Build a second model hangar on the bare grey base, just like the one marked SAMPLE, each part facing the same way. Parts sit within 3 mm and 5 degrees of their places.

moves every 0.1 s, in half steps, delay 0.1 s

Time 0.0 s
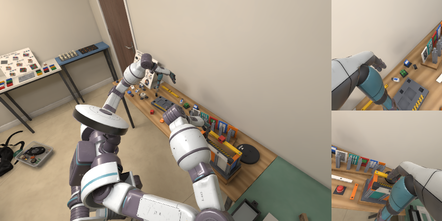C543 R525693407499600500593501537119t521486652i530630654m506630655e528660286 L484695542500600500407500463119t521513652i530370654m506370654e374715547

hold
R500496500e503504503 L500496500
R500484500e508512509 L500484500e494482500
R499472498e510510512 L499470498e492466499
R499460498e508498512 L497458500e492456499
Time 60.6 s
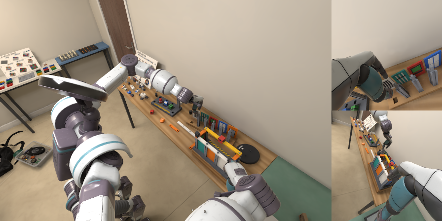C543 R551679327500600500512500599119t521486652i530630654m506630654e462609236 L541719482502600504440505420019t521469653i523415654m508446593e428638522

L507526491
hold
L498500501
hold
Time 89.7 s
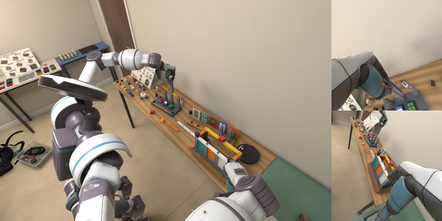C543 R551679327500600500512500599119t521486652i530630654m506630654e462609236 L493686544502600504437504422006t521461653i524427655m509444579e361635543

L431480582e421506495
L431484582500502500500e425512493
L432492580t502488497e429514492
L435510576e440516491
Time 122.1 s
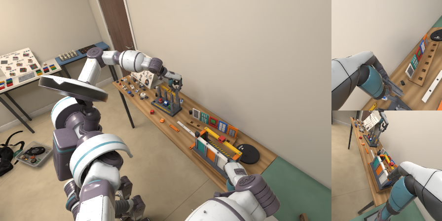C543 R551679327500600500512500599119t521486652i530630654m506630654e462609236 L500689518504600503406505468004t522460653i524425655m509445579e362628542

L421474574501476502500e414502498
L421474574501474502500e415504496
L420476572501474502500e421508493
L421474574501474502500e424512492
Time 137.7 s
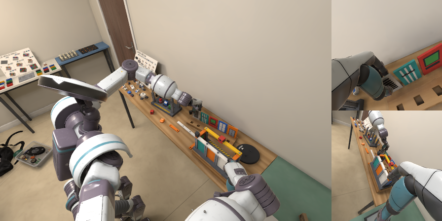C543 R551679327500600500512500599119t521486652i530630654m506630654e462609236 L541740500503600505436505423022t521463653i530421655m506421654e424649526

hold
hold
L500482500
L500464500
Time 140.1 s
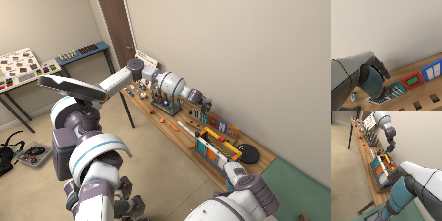C543 R551679327500600500512500599119t521486652i530630654m506630654e462609236 L556726487502600504438505422022t521463653i530421655m506421654e438644516

hold
L500502500
hold
hold
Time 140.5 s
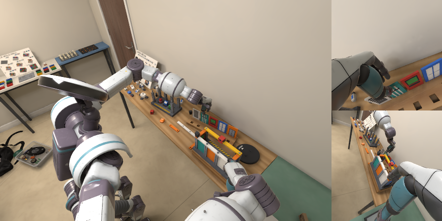C543 R551679327500600500512500599119t521486652i530630654m506630654e462609236 L556727487502600504438505422022t521463653i530421655m506421654e438644516

L500500500
hold
L500510500
L500528500
L500542500e506518498
L500544500e504520498
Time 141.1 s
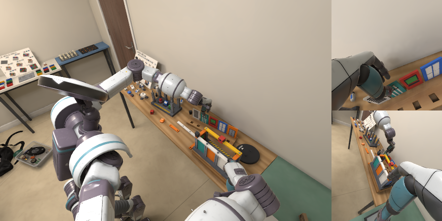C543 R551679327500600500512500599119t521486652i530630654m506630654e462609236 L556729487502600504438505422022t521463653i530421655m506421654e438646515

L500542500e504524498
L500542500e507520495
L500534500e507516495
L502514499
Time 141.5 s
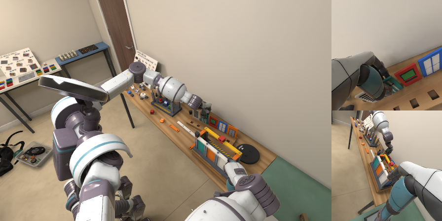C543 R551679327500600500512500599119t521486652i530630654m506630654e462609236 L556740487502600504438505422022t521463653i530421655m506421654e440651514

hold
L499500498
hold
hold
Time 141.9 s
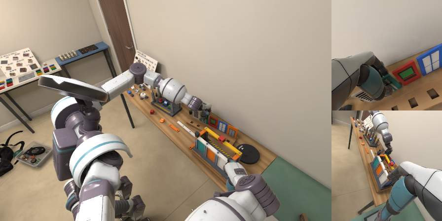C543 R551679327500600500512500599119t521486652i530630654m506630654e462609236 L556741487502600504438505422022t521463653i530421655m506421654e440651514

hold
L500498500
hold
hold
hold
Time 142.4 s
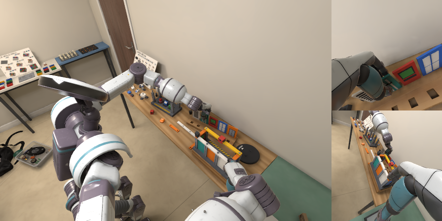C543 R551679327500600500512500599119t521486652i530630654m506630654e462609236 L556740487502600504438505422022t521463653i530421655m506421654e440651514

Lt500498500i500503500m500501500
Lt500495500i500506500m500505500
Lt500495500i500506500
Lt500495500i500506500m500505500
Lt500496500i500506500m500505500
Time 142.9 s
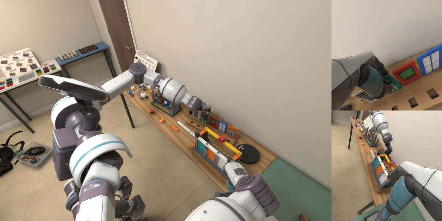C543 R551679327500600500512500599119t521486652i530630654m506630654e462609236 L556740487502600504438505422012t522458653i530426655m506426654e440651514

Lt500496500i500507500m500505500
Lt500496500i500507499m500505500
Lt499500500i500503499m500505500
Lt500498499i500503499m500500499
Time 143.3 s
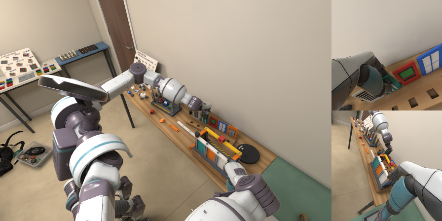C543 R551679327500600500512500599119t521486652i530630654m506630654e462609236 L556740487502600504438505422003t521456654i530433655m506432655e440651514

Lt500493498i500504499m500500499
Lt501489497i500506498m500501499
Lt501489497i499507498m500503499
L498496501i499508497
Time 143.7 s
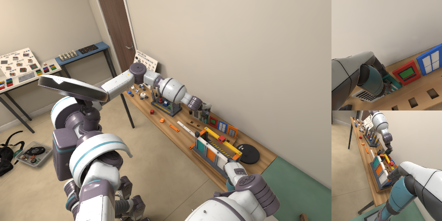C543 R551679327500600500512500599119t521486652i530630654m506630654e462609236 L556740487502600504438505422002t521455653i530433655m506431654e440651514

L498474501
L500448500
L500430500e495458502
L500426500
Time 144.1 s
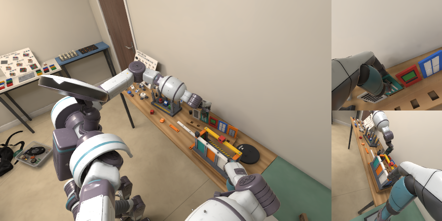C543 R551679327500600500512500599119t521486652i530630654m506630654e462609236 L556731487503600504438505422002t521455653i530434655m505431654e438646515

L498422501
L493422505e483456507
L487420515e475456513
L478420525e465458520
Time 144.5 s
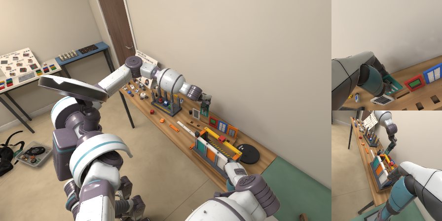C543 R551679327500600500512500599119t521486652i530630654m506630654e462609236 L555717488503600504438505422002t521455653i530434655m505431654e436639516

L462432538498502501500e450464531
L449440553e436462539
L436462563500502500500e424476546
L429474572500502500500e416488548
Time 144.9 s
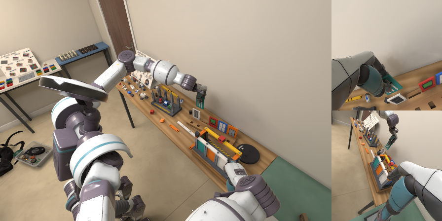C543 R551679327500600500512500599119t521486652i530630654m506630654e462609236 L544702498503600504437505423002t521455653i530434655m505431654e421630525

L426486576e409492546
L424494577499504503500e408502544
L424496577e408506540
L424494577e406500534
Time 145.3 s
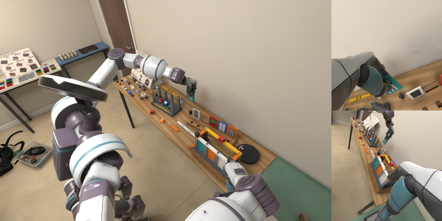C543 R551679327500600500512500599119t521486652i530630654m506630654e462609236 L528700515502600504435505424002t521455653i530434655m505431654e402630535

L424494577500502500500e404504531
L422494577500504500500e403508527
L423494579e405508522
L426496576498502501500e405506517
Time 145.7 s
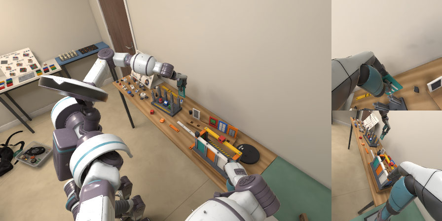C543 R551679327500600500512500599119t521486652i530630654m506630654e462609236 L513699529503600504434505425002t521455653i530434655m505431654e386631539

L437512565e421512513
L452526549
L473544527
L491544510
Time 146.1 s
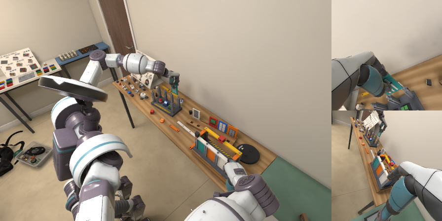C543 R551679327500600500512500599119t521486652i530630654m506630654e462609236 L500704542503600503433504426002t521455653i530434655m505431654e368635543

L500530500
L502510499
hold
hold
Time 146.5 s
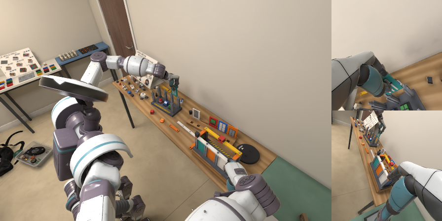C543 R551679327500600500512500599119t521486652i530630654m506630654e462609236 L501708543502600503433504426002t521455653i530434655m505431654e368637543

L498504501502498499500
L500508500502494499500
L500510500
L500508500
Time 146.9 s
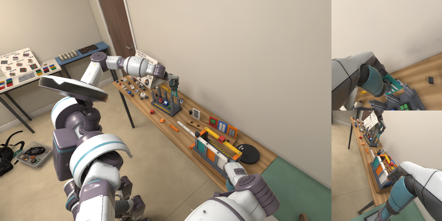C543 R551679327500600500512500599119t521486652i530630654m506630654e462609236 L500709543503600504435505424002t521455653i530434655m505431654e369637543

L500512500
L500514500
L500510500
L500504500
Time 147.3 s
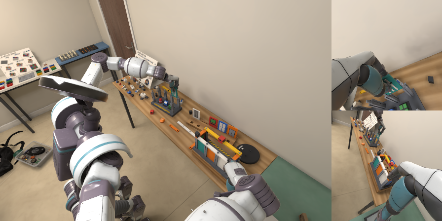C543 R551679327500600500512500599119t521486652i530630654m506630654e462609236 L500711543503600504435505424002t521455653i530434655m505431654e369639543

Le502496499
hold
hold
L500522500
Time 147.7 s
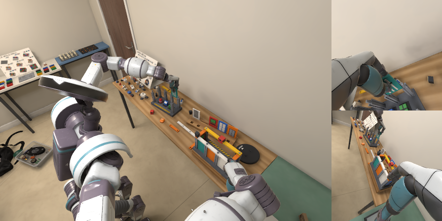C543 R551679327500600500512500599119t521486652i530630654m506630654e462609236 L501712543503600504435505424002t521455653i530434655m505431654e369638543

L500542500
L500554500e505518502
L501552502502500499500e509514500
L500552500
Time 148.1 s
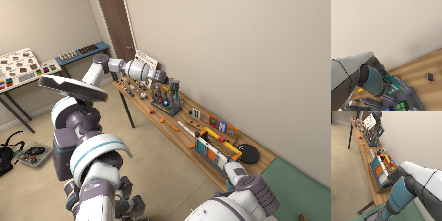C543 R551679327500600500512500599119t521486652i530630654m506630654e462609236 L501720543502600504435505424002t521455653i530434655m505431654e370641543

L499552498
L500552500
L500552500
L500544500e511516500
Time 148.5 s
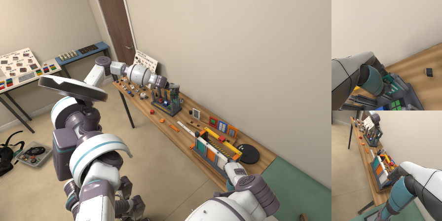C543 R551679327500600500512500599119t521486652i530630654m506630654e462609236 L501733543502600505435505424002t521455653i530434655m505431654e372648544

L500532500
L500516500
hold
hold
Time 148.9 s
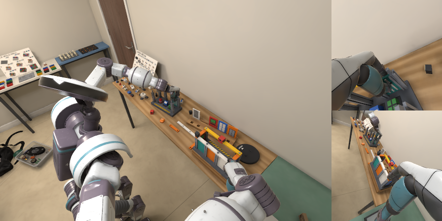C543 R551679327500600500512500599119t521486652i530630654m506630654e462609236 L501737543503600505435506424002t521455653i530434655m505431654e373649544

hold
Lt502492498i500505499
Lt501497499i500502499m500501499
Lt500501500i500500499m500499500
Li500499500
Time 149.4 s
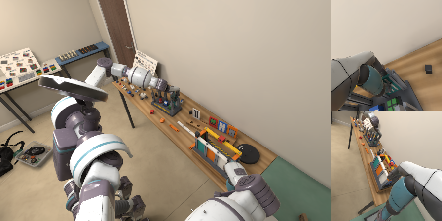C543 R551679327500600500512500599119t521486652i530630654m506630654e462609236 L501737543503600505435506424003t521455653i530433655m505431654e373649544

Lt500501500i500499500m500499500
Lt500501500i500499500m500499500
Lt500503500i500497500m500497500
Lt500506500i500492500m500493500
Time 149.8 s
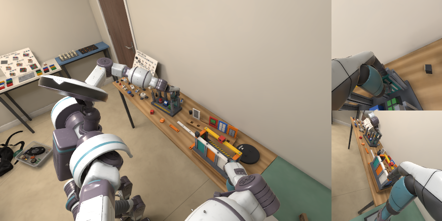C543 R551679327500600500512500599119t521486652i530630654m506630654e462609236 L501737543503600505435506424007t521458653i530431655m505429654e373649544

Lt500507500i500490500m500492500
Lt500504500
hold
hold
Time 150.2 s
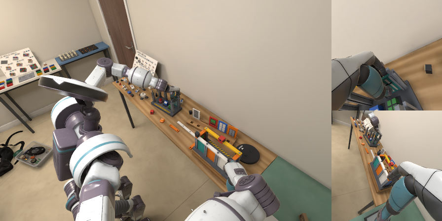C543 R551679327500600500512500599119t521486652i530630654m506630654e462609236 L501737543503600505435506424022t521463653i530421655m505421654e373649544

L500496500
L500472500
L500446500
L503424497e495464498
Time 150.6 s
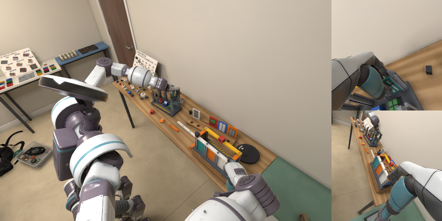C543 R551679327500600500512500599119t521486652i530630654m506630654e462609236 L501734543503600505435506424022t521464653i530421655m505421654e373648544

L508418488501500502500e505458496
L529430466504500505500e534458492
L552454445505500507500e571468487
L569484428506498508500e599480481
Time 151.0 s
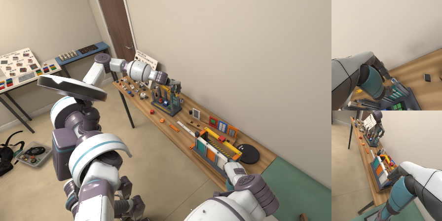C543 R551678327500600500512500599119t521486652i530630654m506630654e462608236 L506717536501600507435506424022t521464653i530421655m505421654e379639542

L575506422507498510500e617492473
L579508420508498509500e618488466
L579510420508498509500e619492459
L576510419508500508500e615500454
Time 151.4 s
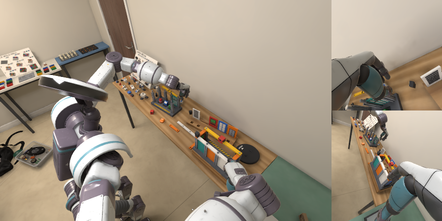C543 R552679327500600500512500599119t521486652i530630654m506630654e462609236 L520718522495599511436506423022t521464653i530421655m505421654e397637537

L575514417508500508500e614500446
L575510422508498508500e608502442
L570514426508498508500e600504439
L547534447505500507500
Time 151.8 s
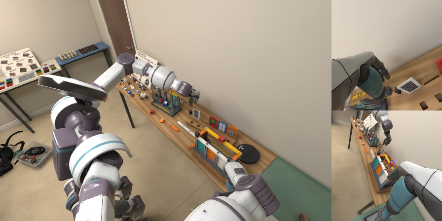C543 R551679327500600500512500599119t521486652i530630654m506630654e462608236 L536721505489598516437505423022t521464653i530421655m505421654e422637526

L529534472
L508532492
L500510500
hold
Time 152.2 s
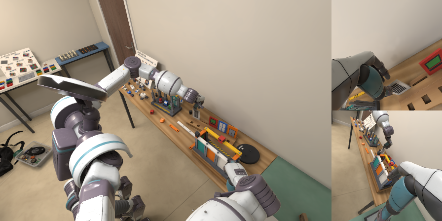C543 R551679328500600500512500599119t521486652i530630654m506630654e462608236 L541727499487597518437506423022t521464653i530421655m505421654e432641520

L499498498500500500500
L500502500
L500518500
L501536502
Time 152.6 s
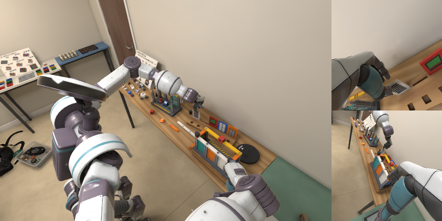C543 R551679327500600500512500599119t521486652i530630654m506630654e462608236 L541728499487597518437506423022t521464653i530421655m505421654e432642520

L501546502e511520495
L500546500
L499542498
L500536500
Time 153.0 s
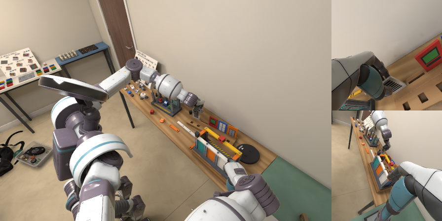C543 R551679327500600500512500599119t521486652i530630654m506630654e462609236 L541737499486597518437505423022t521464653i530421655m505421654e434646519

L500524500
L500510500
hold
hold
Lt500497500i500503500m500502500
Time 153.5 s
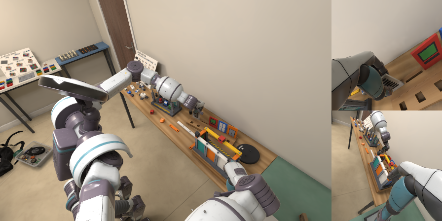C543 R551679327500600500512500599119t521486652i530630654m506630654e462609236 L542741499487597518436506423022t521464653i530421655m505421654e434649519

Lt500493500i500506500m500505500
Li500507500
Lt500494500i500507500m500505500
Lt500495500i500507500m500505500
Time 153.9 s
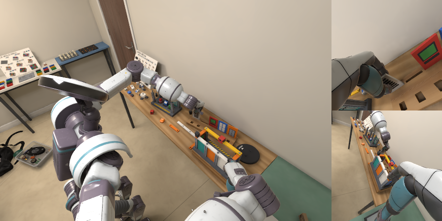C543 R551679327500600500512500599119t521486652i530630654m506630654e462609236 L541741499487597518436506423011t521457654i530427655m505426655e434649519

Lt500495500i500507500m500505500
Lt500495500i500504499m500505500
Lt500500499i500502499m500506500
Lt501496498i500505498m500501499
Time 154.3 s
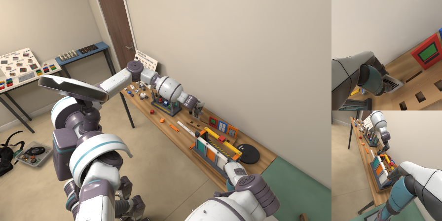C543 R551679327500600500512500599119t521486652i530630654m506630654e462609236 L541740499487597518436506423003t521455654i530432655m505431655e434649519

Lt501491497i500508498m501501499
Lt501487497i500509498
Lt501487496i499509497m500502498
L500496500
